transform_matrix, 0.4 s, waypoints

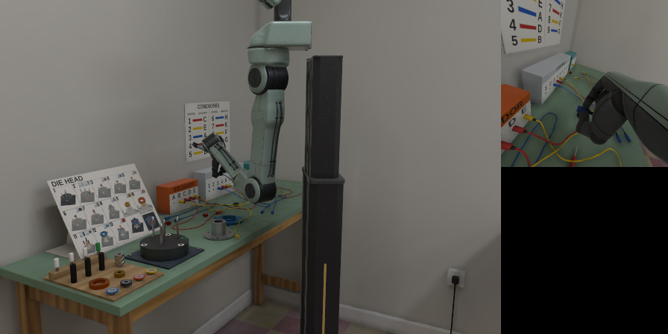R 287 -460 172, 16 -37 -91, -57 -79 22, 0, tips 22 41 128, 25 67 131, 8 54 76, -14 52 68. Base. Camera 132 1633 586, 1 -98 -18, -100 -1 0
matrix: 0.804 -0.572 0.165 0.287 -0.487 -0.791 -0.369 -0.460 0.341 0.216 -0.915 0.172; gripper: 0.000; thumb: 0.022 0.041 0.128; index: 0.025 0.067 0.131; middle: 0.008 0.054 0.076; ring: -0.014 0.052 0.068
base: 0.000 0.000 0.000

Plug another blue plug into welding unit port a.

matrix: 0.831 -0.544 0.116 0.379 -0.446 -0.776 -0.446 -0.378 0.333 0.319 -0.887 0.110; thumb: 0.023 0.050 0.124; index: 0.026 0.059 0.126
